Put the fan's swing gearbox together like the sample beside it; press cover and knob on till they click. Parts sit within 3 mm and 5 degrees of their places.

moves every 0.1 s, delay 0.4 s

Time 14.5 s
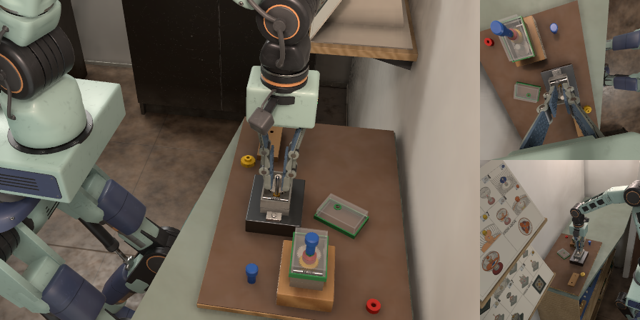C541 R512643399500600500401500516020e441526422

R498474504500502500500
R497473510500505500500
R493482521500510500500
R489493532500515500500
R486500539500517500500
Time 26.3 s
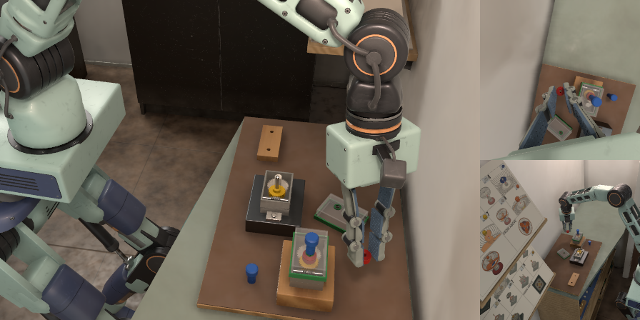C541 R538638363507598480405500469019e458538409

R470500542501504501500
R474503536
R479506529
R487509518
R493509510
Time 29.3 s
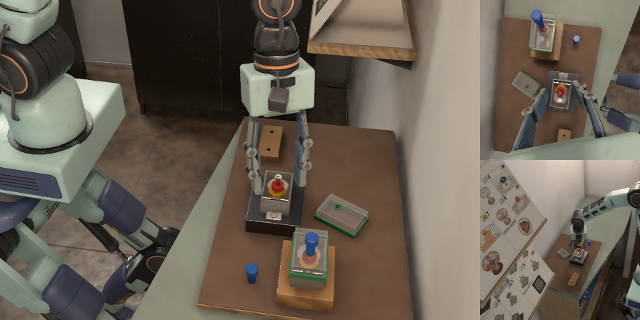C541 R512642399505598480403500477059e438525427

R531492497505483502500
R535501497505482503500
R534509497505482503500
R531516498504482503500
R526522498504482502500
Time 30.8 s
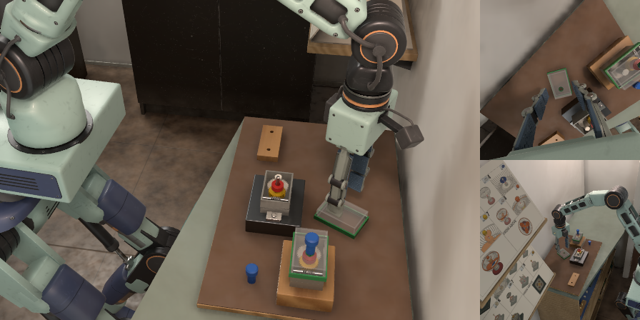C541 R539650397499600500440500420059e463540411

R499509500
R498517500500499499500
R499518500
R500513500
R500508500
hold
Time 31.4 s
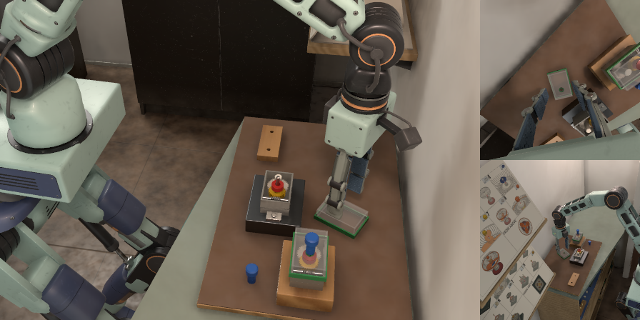C541 R539652397500600500440500420059e464541410

hold
hold
R500500500500500500480
hold
hold
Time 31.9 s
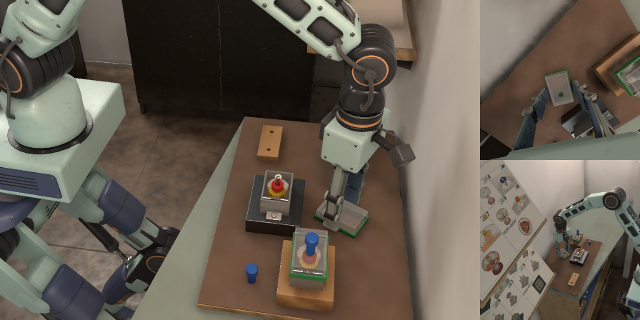C541 R539658397501600500441500420059e465542410

hold
hold
hold
R500498500
R500491500500499500490
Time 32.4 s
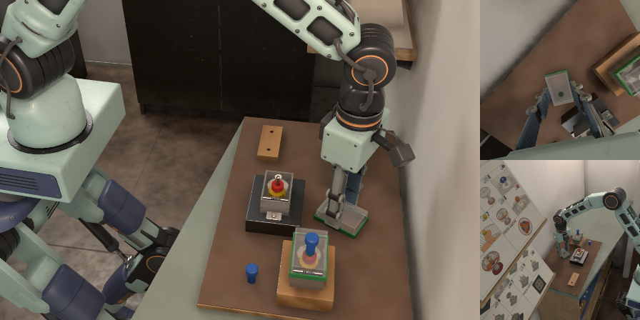C541 R539658397501600500441500420046e465542410

R500484500500497500500
R499482500500491500500
R499483500500485500500
R499484500500482500500
R498486500500482500500
R498488501500482501500
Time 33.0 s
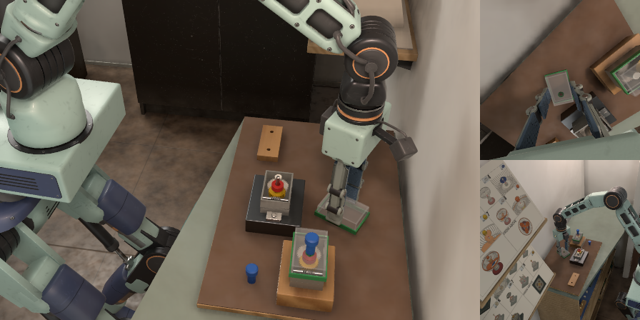C541 R539654397501600500442500418046e464541410

R498488500499482500500
R497489501500482500500
R496488501500482500500
R496489500500482500500
R495489501500481500500
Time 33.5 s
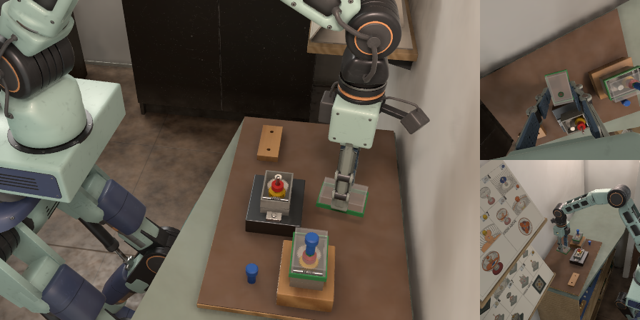C541 R538646397500600500471500404046e460539409

R495489501500482500500
R494489501500482500500
R493490502500482501500
R492491501500482501500
R491492502500482500500e489496497
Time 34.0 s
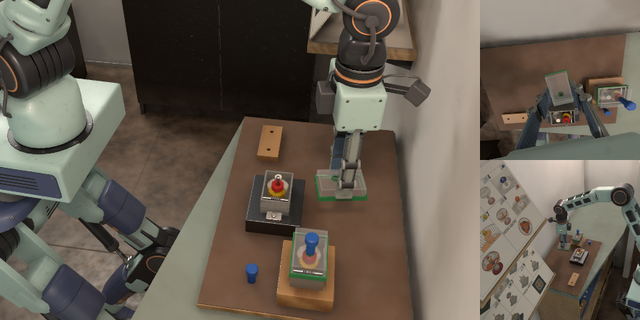C541 R536640397500600500505500400046e456536409

R490493501500482500500
R489494502500482500500
R489495502500482500500
R488497503500482500500
R489498502500482500500
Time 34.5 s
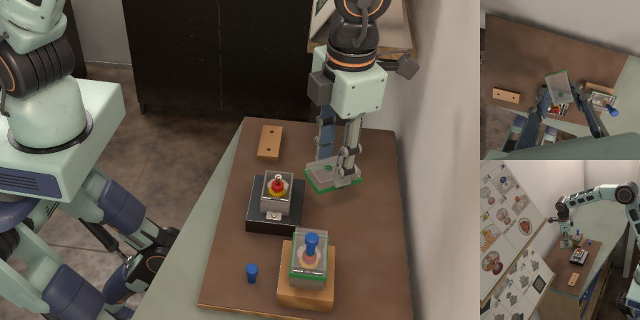C541 R532635398500600500539500408046e451534408

R489500502500482500500
R488500502500482500500
R488500503500482500500
R488500502500482500500
R488500502500481500500
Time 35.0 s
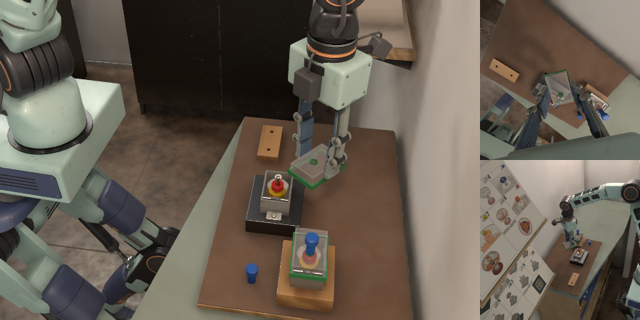C541 R526633399500600500568500426046e445531409

R487500503500481500500
R487500503500482500500
R488500502500483500500
R487506502500485501500
R488513502500489501500
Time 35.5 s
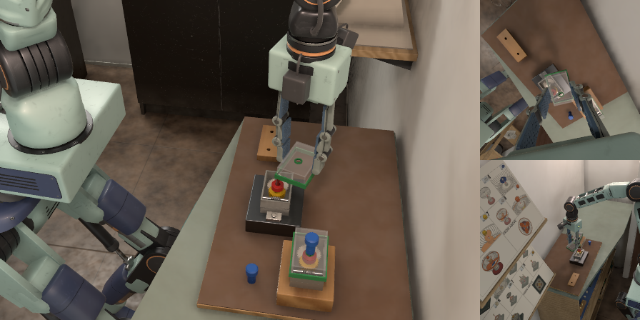C541 R520633400500600500589500454046e439529410

R493515502500494500500
R497512501
R499507500
hold
hold
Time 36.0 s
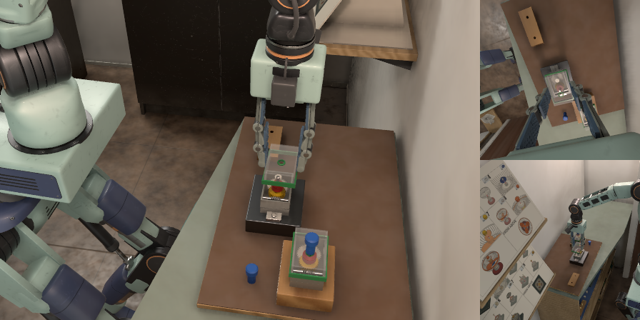C541 R513635402500600500598500482046e435527412

hold
R501503498
R501507496
R501511497
R500513499
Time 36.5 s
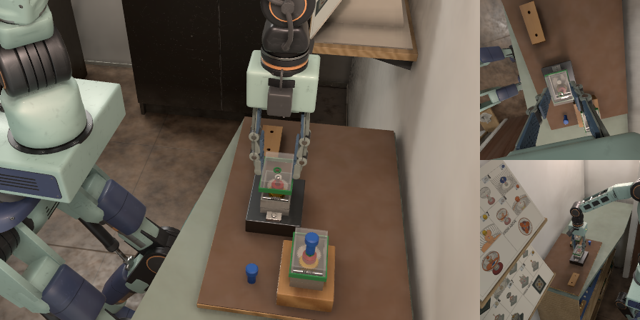C541 R512639402500600500599500483046e436527411

R500514500
R500514500
R500515500499500499500
R500518500
hold
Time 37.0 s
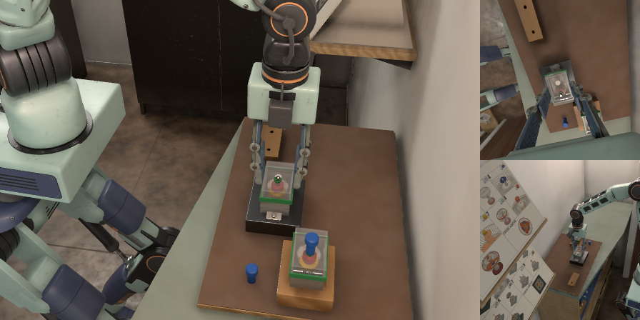C541 R512644401499600501599501483046e437528409

R500518499
hold
hold
R500510499
R500505499
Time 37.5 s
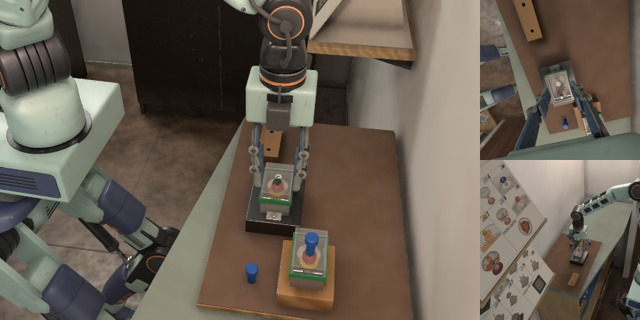C541 R512645401501600499599499483046e438529409

R500501500
R500498499
hold
hold
R500498499501500501510
hold
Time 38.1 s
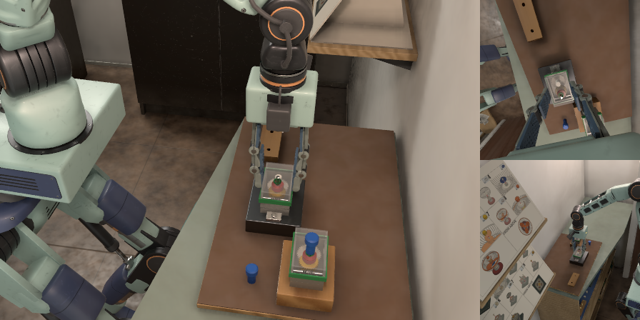C541 R512645401500600499599499483046e438529409

hold
R500500501
R500499501
R500492501
R500483500
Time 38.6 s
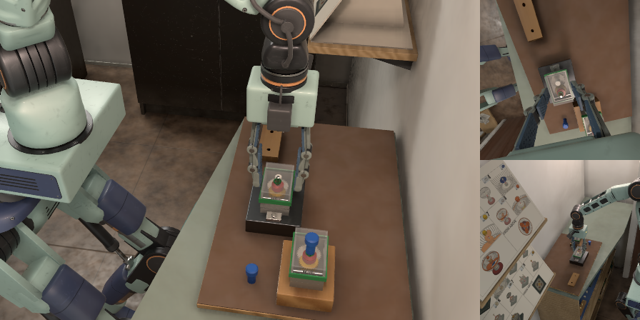C541 R512644401500600500599500483056e438528409

R499474499
R498470496
R496477487
R493487477500499500500e491498497
R490496465e492500491
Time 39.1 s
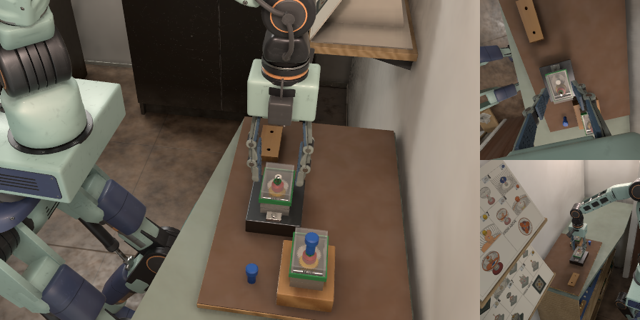C541 R512641401500600500599500483056e436528410

R487500456500500500500e494502488
R486504452e496504485
R485509452e497505482
R487520459e501508478
R490529466
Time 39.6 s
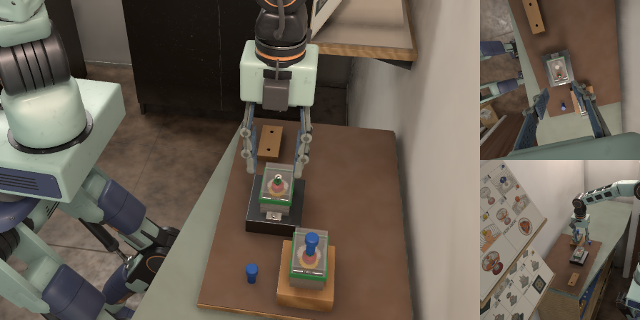C541 R509631392500600500599500484056e431526411

R494532478
R497530489
R499523497
R500515500
R500507500
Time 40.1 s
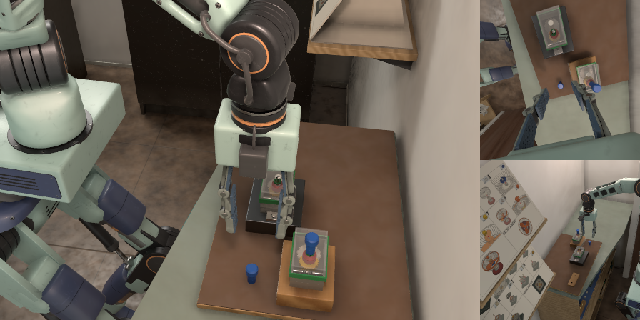C541 R502639369500600501599500484056e431530400

hold
hold
hold
R500500500500500500475
hold
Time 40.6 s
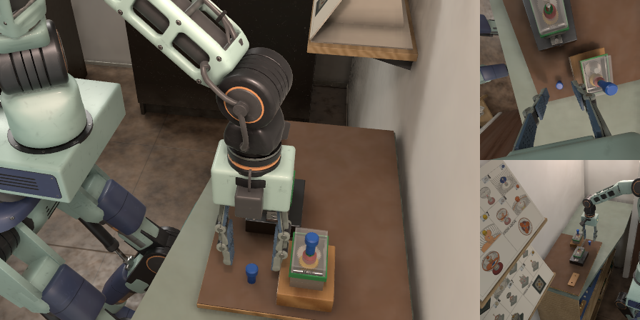C541 R501649366500600500599500484056e433533395

hold
hold
hold
hold
R500504500
R500512500
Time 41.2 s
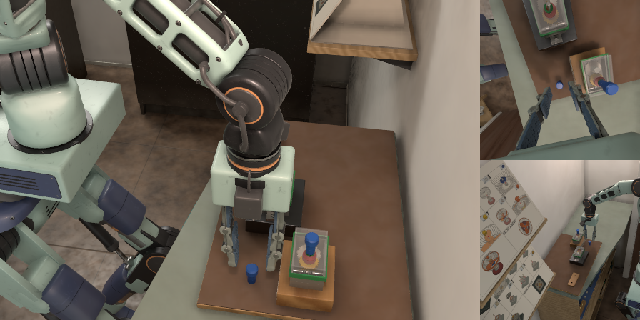C541 R501649366500600500599500484035e433533395

R499516500499500500500
R499514501
R500508501
R500504500
hold
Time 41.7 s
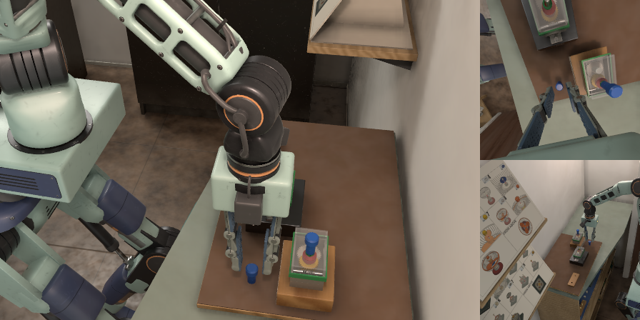C541 R501653366500600500599500484031e434533394

hold
hold
R500500500500500500478
hold
hold
hold
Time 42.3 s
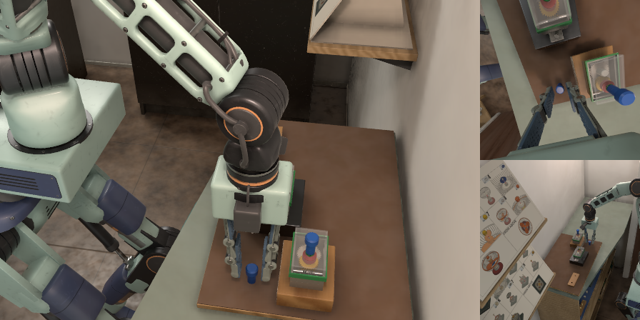C541 R501656366500600499599500484031e435534393

hold
hold
R500494500
R500485501
R501472504
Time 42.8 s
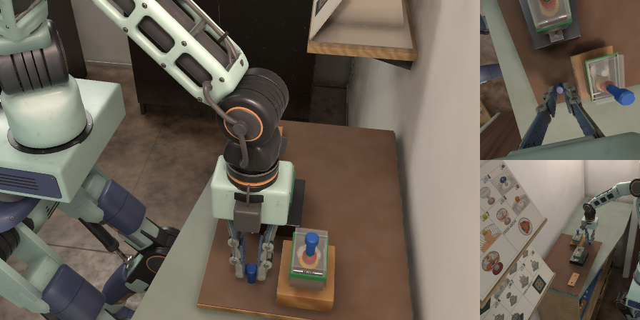C541 R501656366500600499599500484017e435534393

R503460509
R506456519
R509460531
R513468541501500500500
R515480548
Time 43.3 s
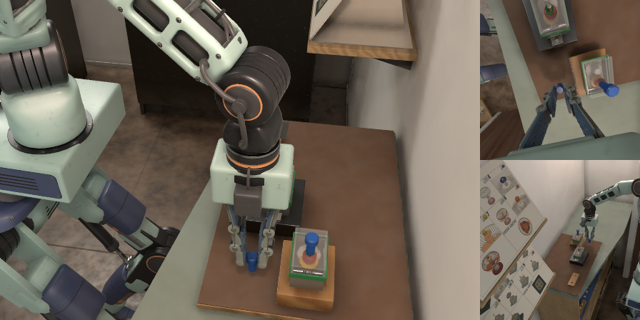C541 R501647367500600499599500484017e433532396

R515491547
R513498542501500501500
R510502530
R507505519
R504504510
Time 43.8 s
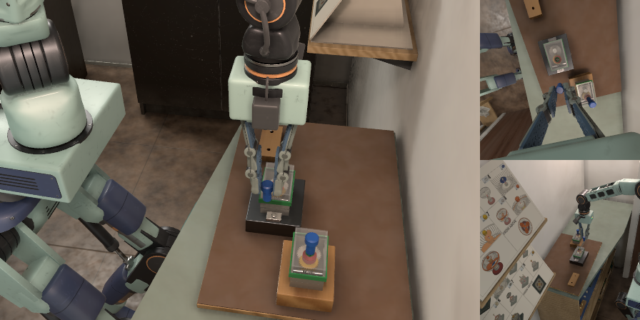C541 R508630387500600499599499484017e430526410

R501502504
hold
hold
hold
R500503499
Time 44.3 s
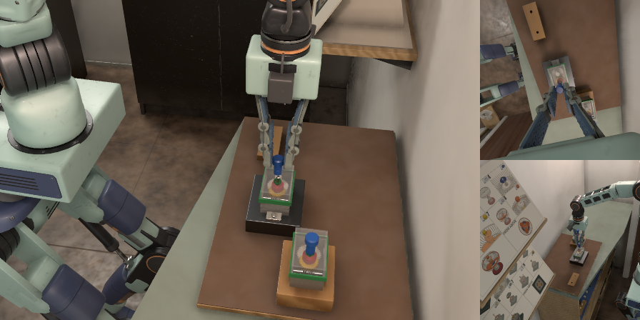C541 R512631399500600500599500484017e433526413

R501507498
R501511499
R500512500
R500512500
R500513500e502503492
R500516500
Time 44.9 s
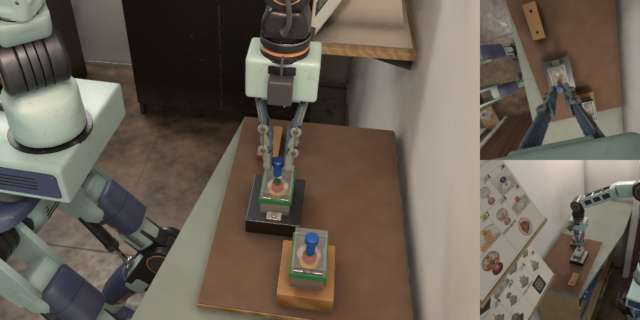C541 R512633399500600500599500484017e433526412

R500519500
hold
hold
R499513500
hold
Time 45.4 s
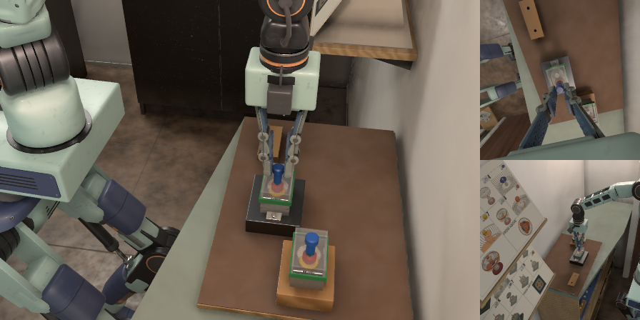C541 R512636399501600500599499484018e435527410

R499511500
R499506500
R499501500
R499497500
R499495500500500500500
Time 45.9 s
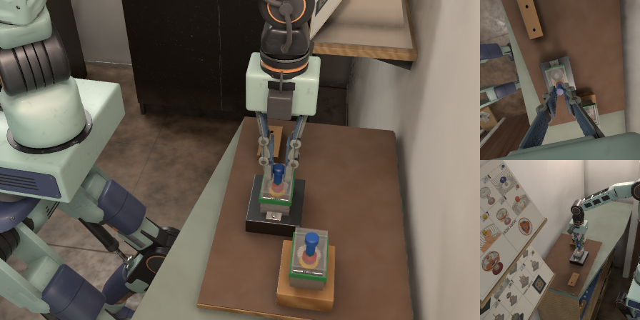C541 R512638399500600500599500484017e435527409

R499495500
hold
hold
R499499500
R499502500
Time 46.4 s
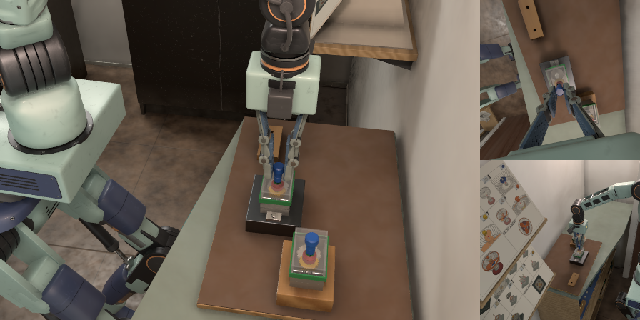C541 R512637399500600500599500484017e434527410

hold
hold
hold
R500501500500500501521
hold
R500500500500500500500
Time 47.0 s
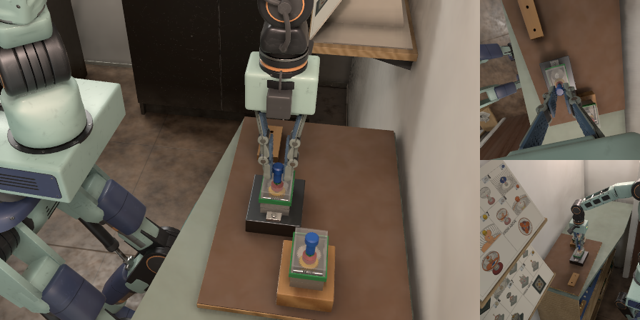C541 R512638399501600500599499484017e434527410

hold
hold
hold
R500499500
R500493500
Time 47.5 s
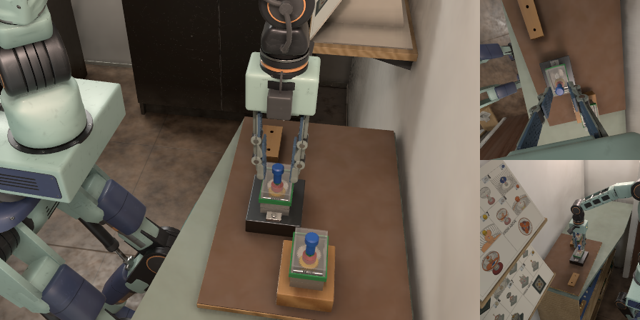C541 R512638399500600500599500484038e435527410

R500484500
R499472500
R497464498
R492463492
R487468486
R484478482
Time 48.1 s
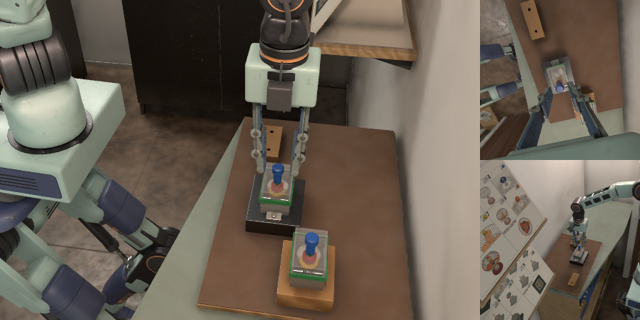C541 R511633399500600500599500484038e433526411

R484487482
R487494486
R491497490
R496499495
hold
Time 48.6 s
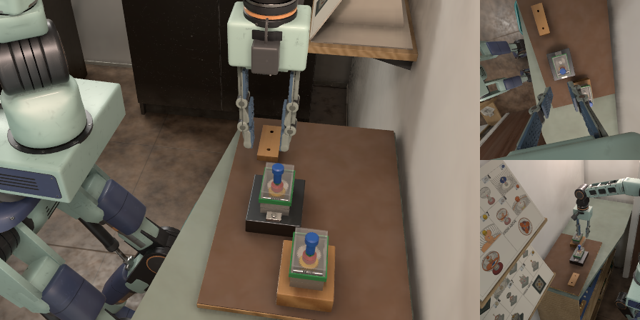C541 R506617392501600500599499484038e426523419

hold
hold
hold
hold
hold
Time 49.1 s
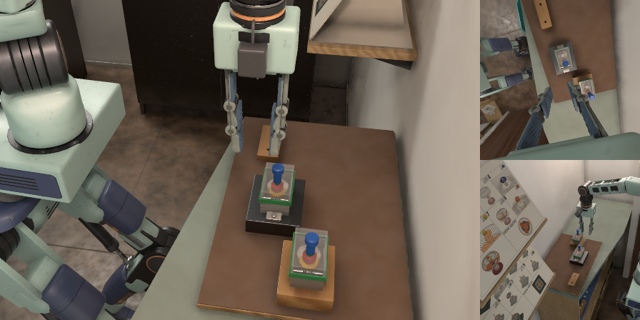C541 R502615389500600500599500484038e424522421

hold
hold
hold
hold
hold
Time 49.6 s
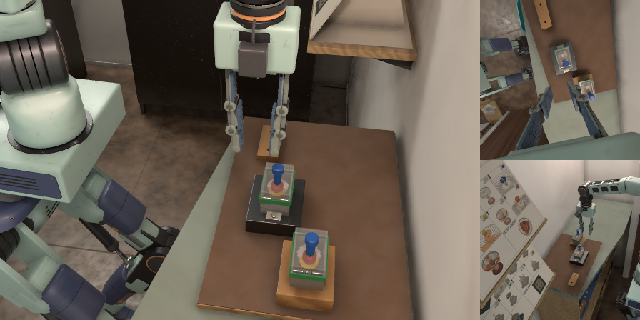C541 R503615389500600500599500484038e424522421

done
